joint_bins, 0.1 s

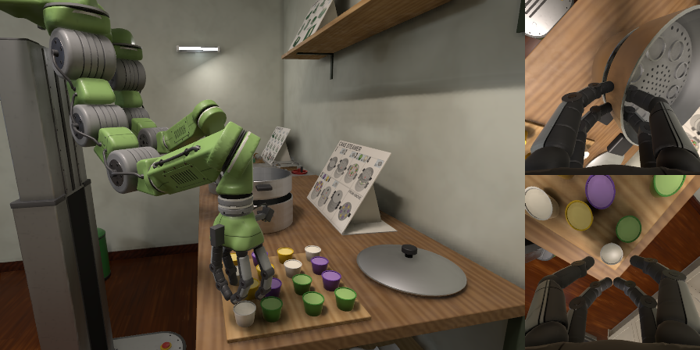R joints 47 13 31 65 127 139 132, 407 -554 926, 0 0 -100, 61 -79 0, 50, tips 18 -33 147, 18 33 147, -18 8 147, -18 -8 147. L joints -51 5 50 58 92 150 25, 448 -95 997, 28 30 -91, 63 66 41, 0, tips 18 10 146, 18 -5 146, -18 -7 146, -18 8 146. Torso joints 792. Base. Camera 365 -1035 1242, 18 96 -21, 98 -19 -2

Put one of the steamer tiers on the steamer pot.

128 128 128 128 128 128 128 101 128 128 128 128 128 128 128 128 128 128 128 128 128 128 122 132 133 122 131 0 128 128 128 128 128 128 128 128 128 128 128 128 128 128 128 128
